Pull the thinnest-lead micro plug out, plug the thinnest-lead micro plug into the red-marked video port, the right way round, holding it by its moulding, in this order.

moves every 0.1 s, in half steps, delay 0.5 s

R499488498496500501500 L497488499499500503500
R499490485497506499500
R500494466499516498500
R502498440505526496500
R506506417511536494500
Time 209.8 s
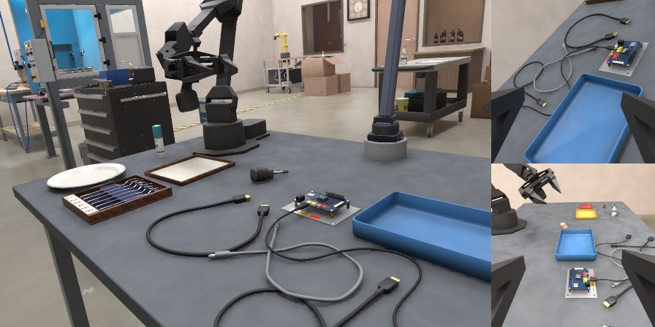C517 R488508448567518427426501432066 L585522374409541495513541590066

R509510406516542492500
R511512400518546491500
R514514404521546493500
R516518407523546492500
R518520415525546493500
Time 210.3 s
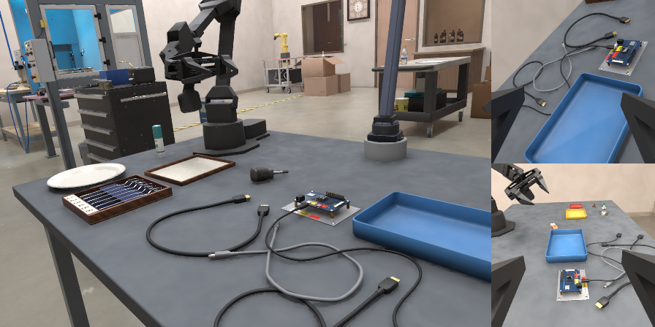C517 R488509443560519422421503439066 L585523375409541495514541590066

R523522422527544492500
R527522429529544492500
R531524433529542492500
R533526439530542494500
R535528443530540494500
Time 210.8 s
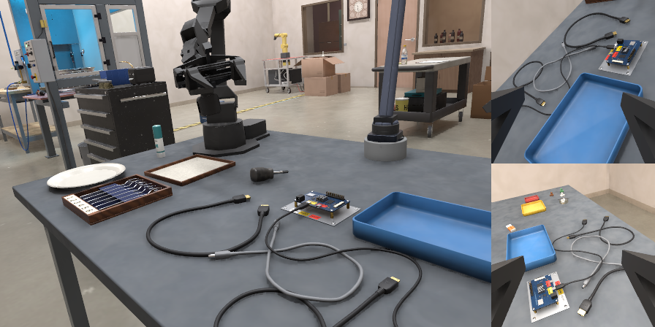C517 R490515426536530412407513466066 L585523375409541495514542590066

R537528449530540496500
R538528452532540495500
R540530458532538495500
R543530461532538495500
R547532464532538495500
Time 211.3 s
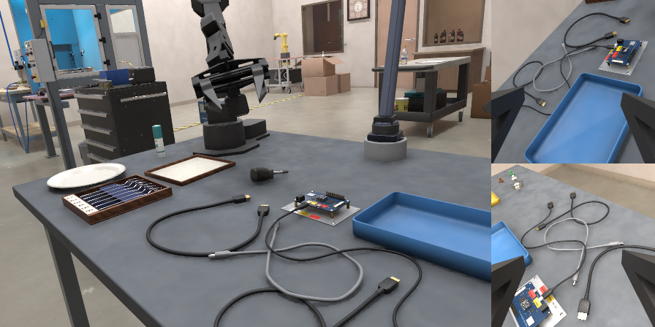C517 R495524413512549414402521498066 L585523375409541495514542590066

R549532465531538493500
R552534468531538493500
R554534474533538492500
R556536478533536492500
R558538479535536490500
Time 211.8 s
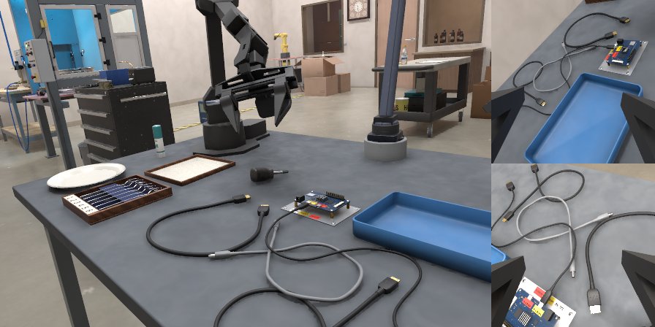C517 R502533405491568427406519529066 L585523375409541495514542590066

R559538481533534490500
R560536483530532489500
R555528487526526491500
R547518489520520491500
R535506492512514493500
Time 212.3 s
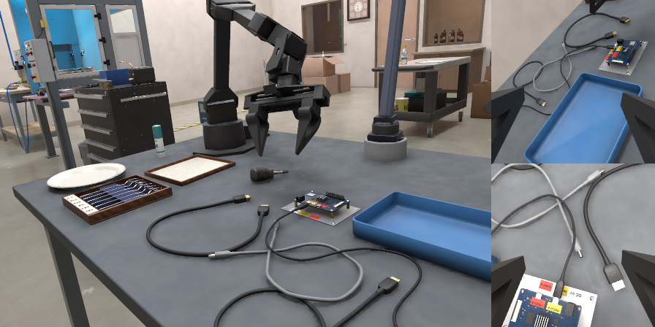C517 R510544401478584451418511556066 L585523375409541495514542590066

R523494492504508494500
hold
hold
hold
R506482494495502498460
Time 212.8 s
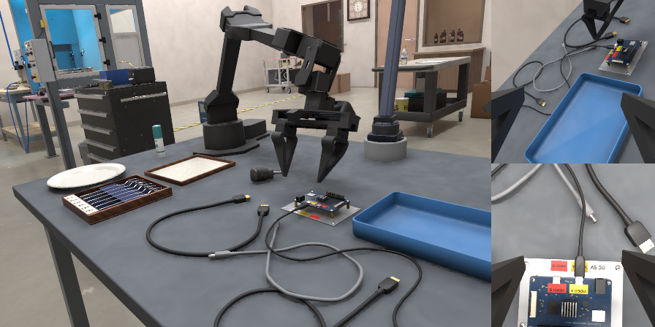C517 R519554399475593475430500571066 L585523375409541495514542590066

R501496497497504497460
R494512500499506496460
R491524503501508496466
R487532505501510496500
R486528503500510494500
R488524502498508494500
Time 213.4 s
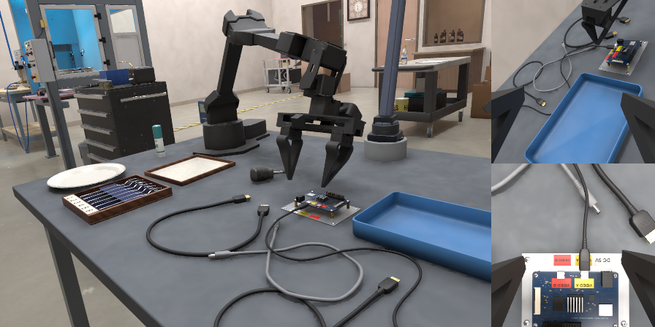C517 R521555399475594478432499573062 L585523375409541495514542590066

R492516501498506494500
R493508498497506497500
hold
R496494495
R496490495497502499500
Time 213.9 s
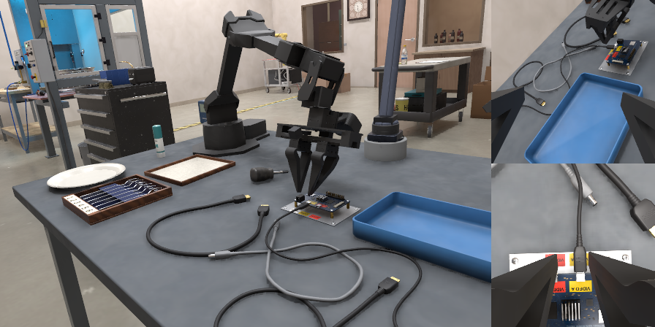C517 R520561401476595481435499576019 L585523375409541495514542590066

hold
hold
R498494494
R501498496496500501500
R501500496
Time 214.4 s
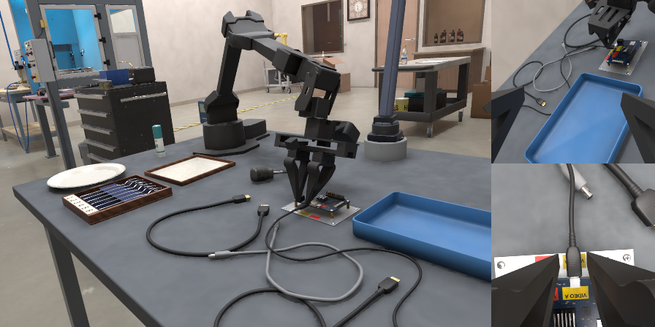C517 R519564401477596482437500578019 L585523375409541495514542590066

R503498497496498501500
hold
R506492498
hold
R506490498497500499481
hold
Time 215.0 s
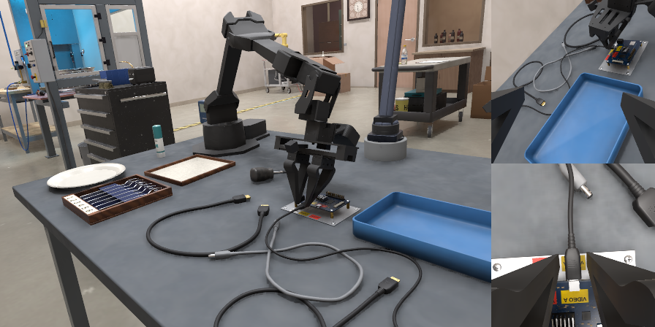C517 R519566401477595482437499578019 L585523375409541495514542590066

hold
R506488498
hold
hold
R490480484494502500500
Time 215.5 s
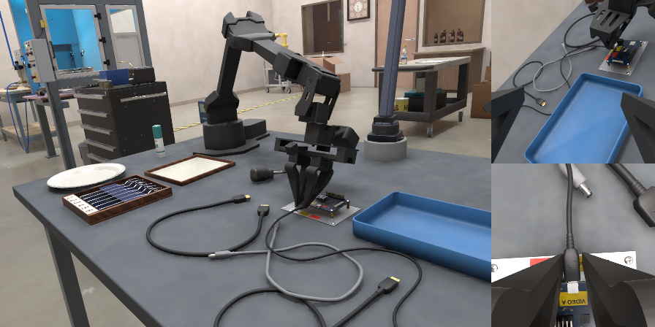C517 R519566401476595481437499577011 L585523375409541495514542590066

R473472473491504499500
R462468465489506500500
R451464458489508500500
R443462455487508500500
R438462452487510500500
R438460452
hold
R439460454
hold
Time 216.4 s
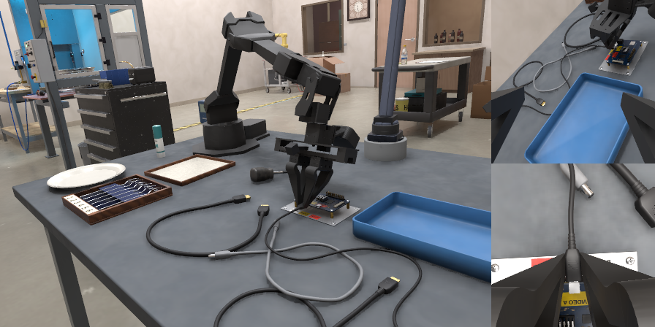C517 R519566401476595482436499577010 L585523375409541495514542590066

hold
hold
R520476480495494498500
R531480474499492496500
R544486474501492496500
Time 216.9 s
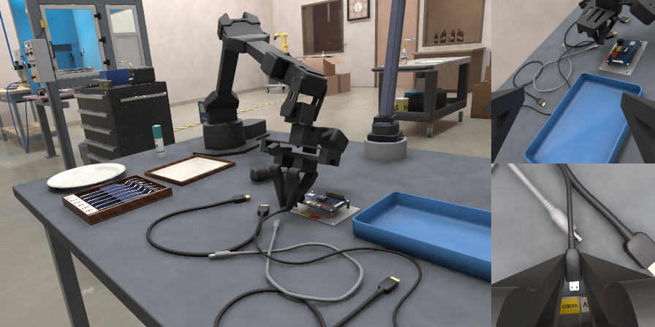C517 R510565397475595481441500580010 L585523375409541495514542590066

R549490478500492494500
R551486484498492494500
R550486491
R540488500499496498500
R531490508
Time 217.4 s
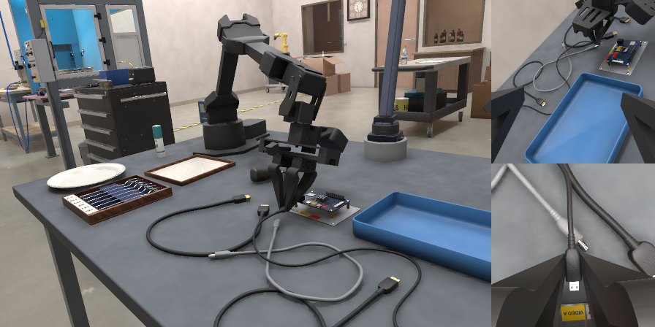C517 R511565395475595481439500579010 L585523375409541495514542590066

R525474504496498499500
R520460497490500497500
R515456495
R512456493
hold
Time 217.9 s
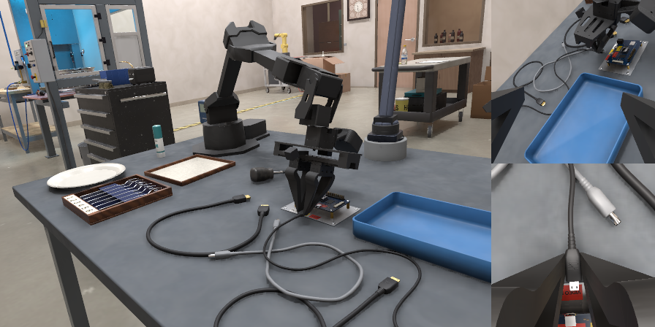C517 R519567394477596483437499577010 L585523375409541495514542590066

hold
R509454495
R512454498491500499500
R516454498
R525452498490498497500
R532452499490496495500
R536454500490494495500
R539454501
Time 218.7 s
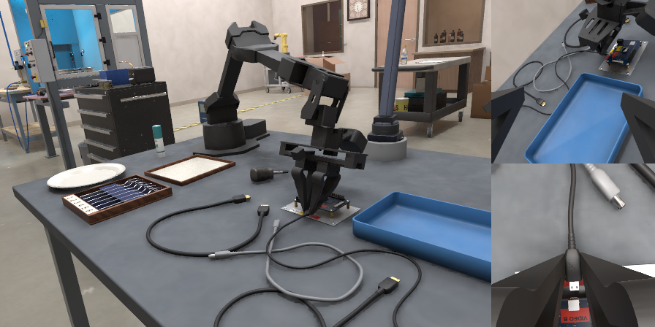C517 R521567395477596483437499577010 L585523375409541495514542590066

R537454502492494495500
hold
hold
R512464492492498496500
R489474483495502498500
R484476478
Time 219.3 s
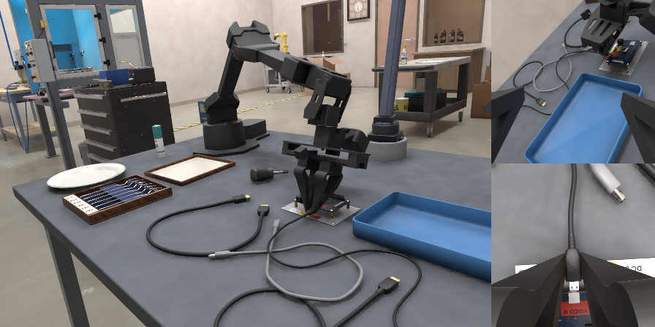C517 R522567396476596482436498577010 L585523375409541495514542590066

R480476475
R485480476495500498500
R493480479
hold
hold
R500478487
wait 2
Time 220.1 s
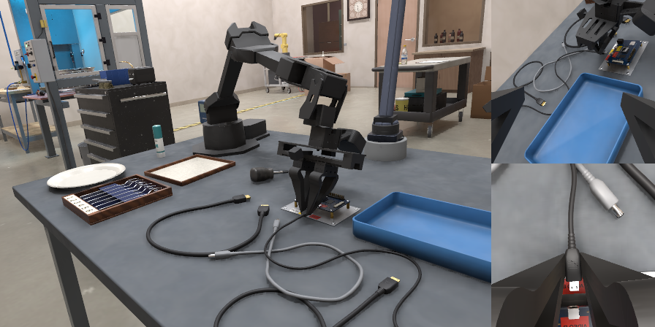C517 R519567394476596483437499577010 L585523375409541495514542590066

R503468490491500499500
R505458492487500500500
R505456492486500503500
R508452493484500504500
R512448493
R515448495485498499500
R514450497
R514452497
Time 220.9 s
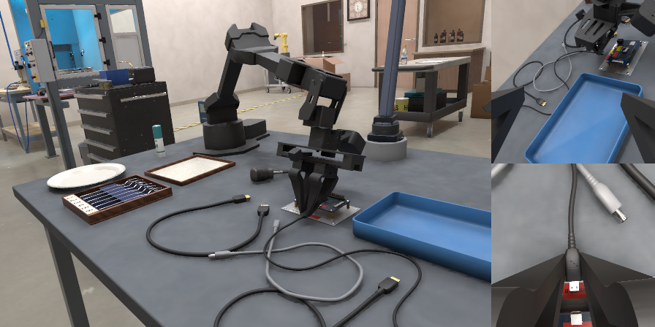C517 R519567394476595482437499577010 L585523375409541495514542590066

R514452497489500498500
R516452496
hold
R512452493
hold
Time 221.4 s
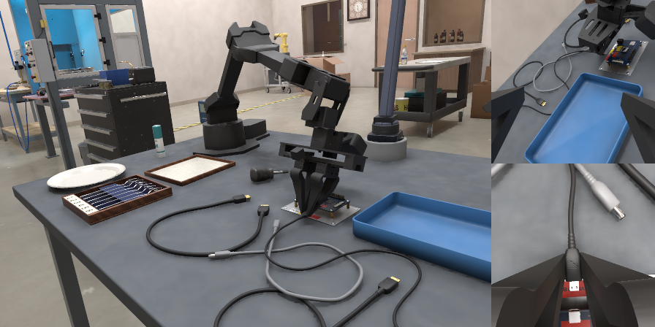C517 R519567394473594479437499577010 L585523375409541495514542590066

hold
R513452495492500496500
R516452498
R522452501
R528454501492498495500
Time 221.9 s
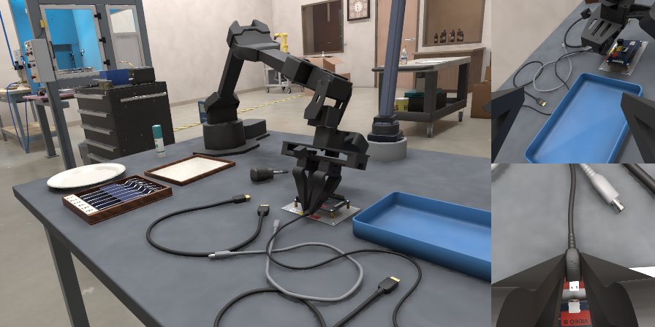C517 R521567395473594479437499577010 L585523375409541495514542590066

R535454502492496495500
R537454504492494495500
R540454505
hold
hold
R514464493492498496500
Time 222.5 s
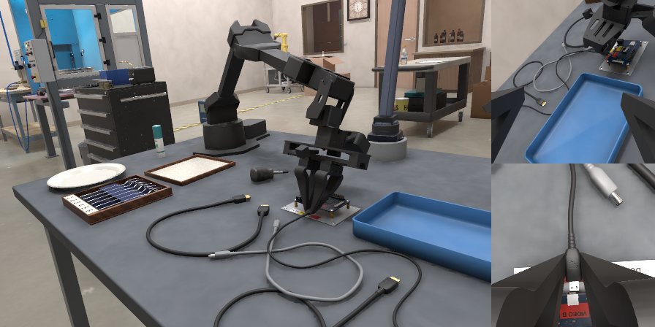C517 R522567396472594479437498577010 L585523375409541495514542590066

R493472481493500498500
R486474478495502498500
R483476476
R486478478
R491480480497500497500
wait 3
R500466489489500500500
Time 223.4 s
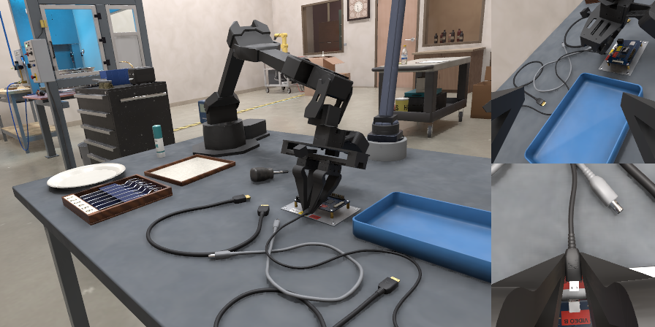C517 R520566395472594479437499578010 L585523375409541495514542590066

R503456490485500501500
R505454490482500504500
R509448490482500504500
R514448491482498502500
R515450495484498502500
R513452495
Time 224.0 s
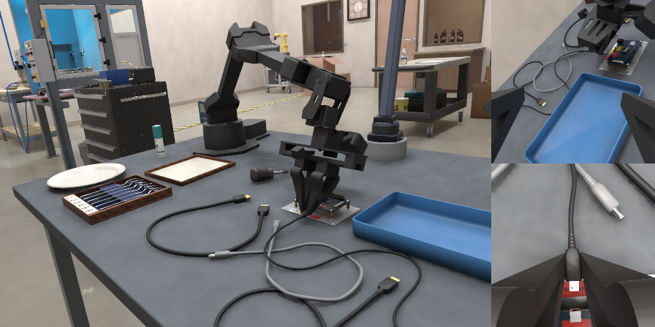C517 R519567394473594480437498578010 L585523375409541495514542590066

R514452497
R514452497
R514452497
R513452495
hold
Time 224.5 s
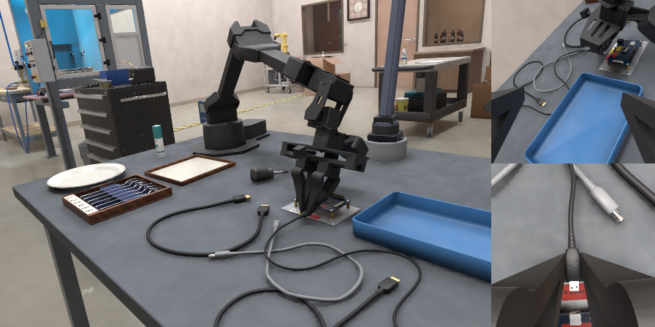C517 R519567394469592475437499578010 L585523375409541495514542590066

hold
hold
R511454494490500497500
R514454497
R519454500
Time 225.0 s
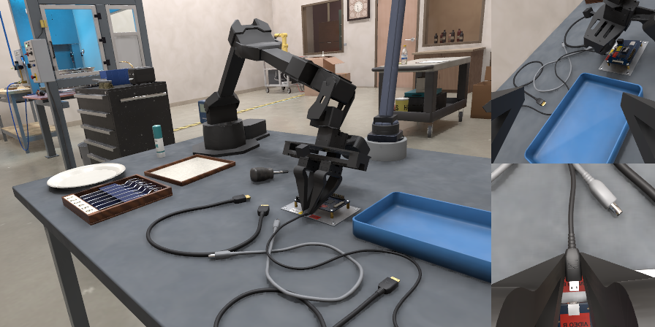C517 R520567395468591475437500578010 L585523374409541495514542590066

R524454502492498496500
R531454504492496496500
R536456506492494496500
R538456505
hold
hold
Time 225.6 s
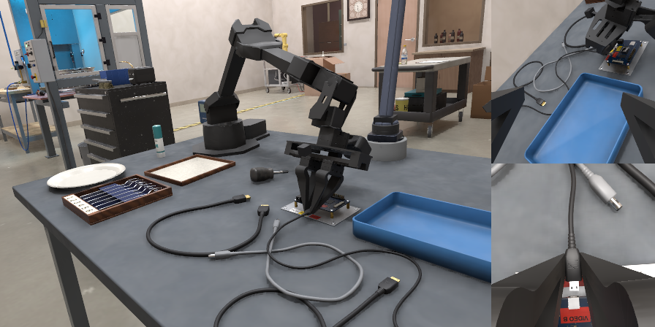C517 R521567396468591475437500578010 L585523374409541495514542590066

R544458503492492495500
R550462503
R553462500491490493500
R555464499
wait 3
R553462506
R553462513494490496500
R567464521495488493500
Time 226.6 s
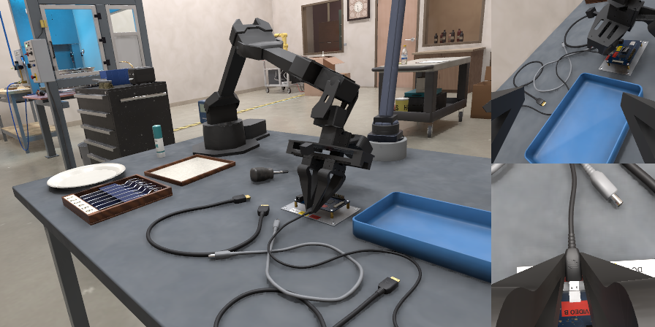C517 R522567396467591474437499577010 L585523374409541495514542590066

R583464530495486493500
R601466538495484493500
R618466545497480491500
R629466551497478491500
R637466555497476491500
R637466557
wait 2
R607464538497484491500
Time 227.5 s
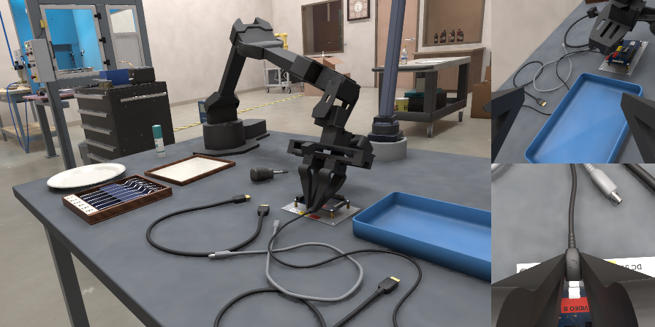C517 R522567396467591474436499577010 L585523374409541495514542590066

R581462524495488491500
R553460511495494491500
R530458500494498494500
R509458490494500494500
R493458481492502496500
R489458481492502496500
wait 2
R496460482492500496510
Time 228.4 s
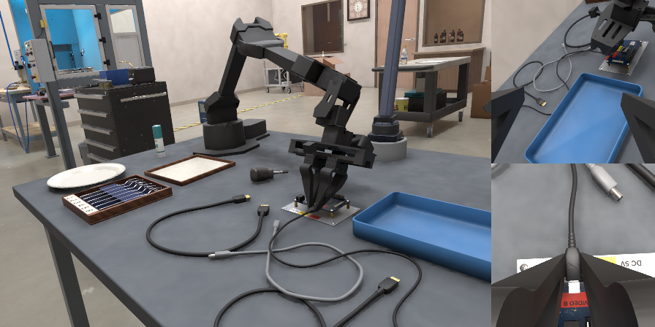C517 R523567397467590473436499577010 L585523374409541495514542590066

R503460484492500496508
R503462486
R507460489
R506450487
R505434485490500495500
R508418487487500498500
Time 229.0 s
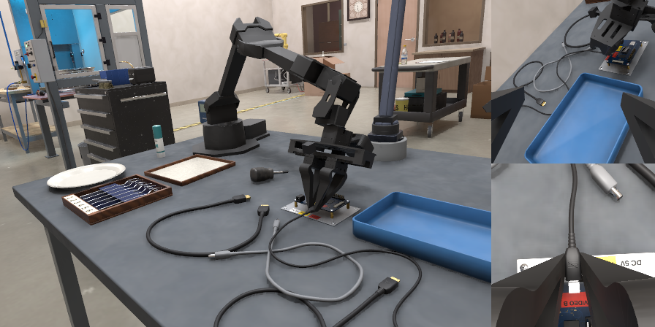C517 R523566397468591474436500577013 L585523374409541495514542590066

R511406490482500502512
R514392497477500508500
R520386508474498516527
R523384517471498521500
R525388521472498523500
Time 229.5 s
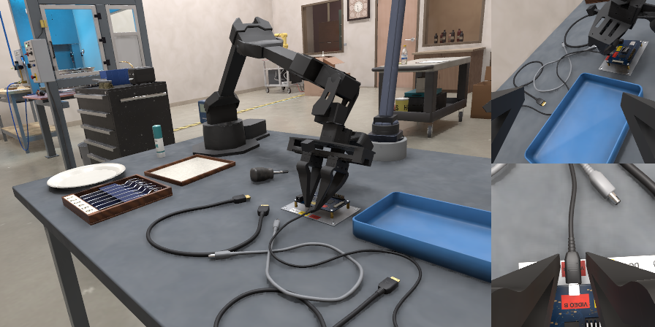C517 R522565397467591474437499577018 L585523374409541495514542590066

R525394521471500521500
R521402518473500518500
R515416514474500516500
R511430507479500512500
R507442502483500506500
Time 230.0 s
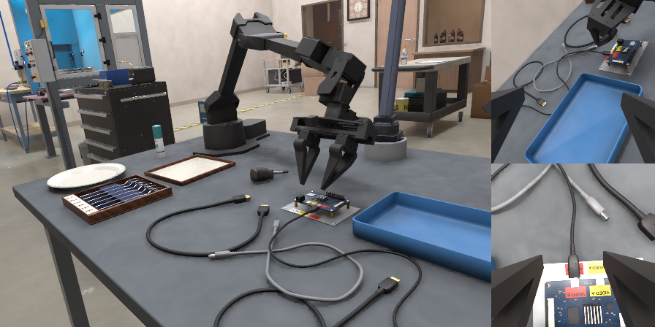C517 R523555398460585467437500578045 L585523374409541495514542590066

hold
hold
hold
hold
hold
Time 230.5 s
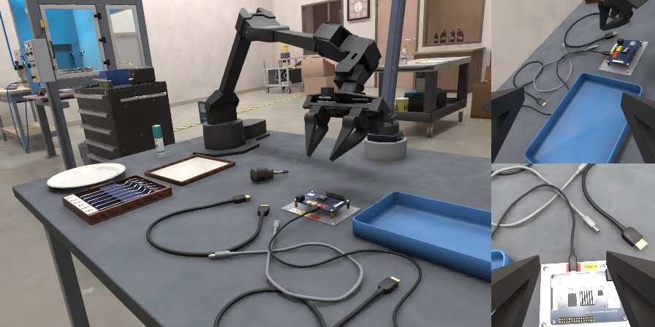C517 R527545402448574457437500577045 L585523374409541495514542590066

hold
hold
hold
hold
hold
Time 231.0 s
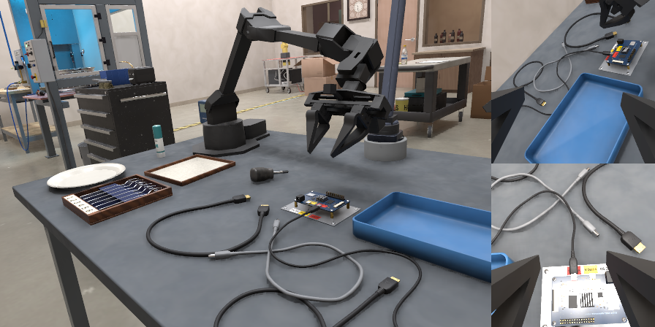C517 R527544402447572456437500577045 L585523374409541495514542590066

hold
hold
hold
hold
hold
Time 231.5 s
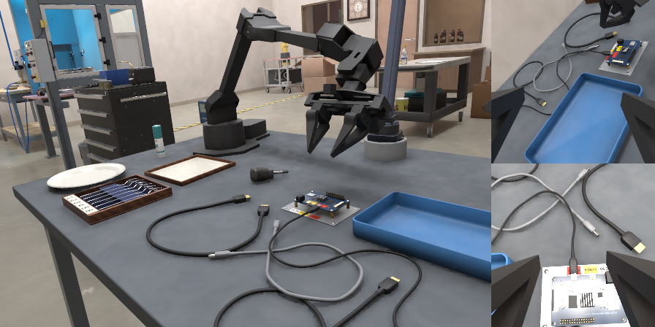C517 R527544402447572456437500577045 L585523374409541495514542590066

done
